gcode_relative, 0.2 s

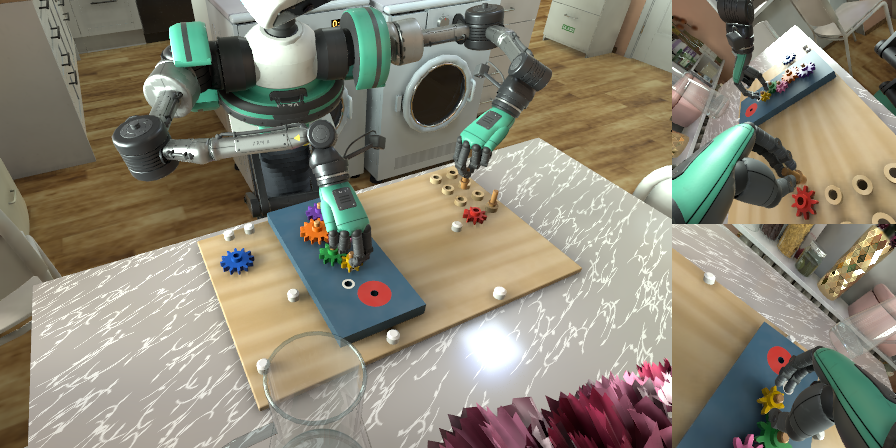R 574 29 847, -1 -1 -100, 99 14 -2, 27, tips 14 26 124, 24 68 125, 6 68 125, -10 41 60, -21 39 54. L 449 325 897, 0 0 -100, -32 95 0, 3, tips 15 -37 124, 24 -55 125, 6 -55 125, -10 -42 57, -22 -41 52. Base. Camera 1172 -166 1447, -74 20 -65, 27 96 0

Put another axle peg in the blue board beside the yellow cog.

T1 G91 G1 X-1.1 Y-1.7 Z8.4 A0.0 B0.0 C0.0 S27.0
T1 M100 (middle) 1.0 1.3 0.0
T1 M100 (ring) -0.7 0.6 4.2
T1 M100 (little) 1.2 -0.2 0.8
T2 G91 G1 X11.4 Y-21.1 Z0.0 A-0.1 B0.0 C1.0 S0.0
T2 M100 (ring) -0.9 -1.5 -1.1
T2 M100 (little) -0.6 -1.7 -1.6
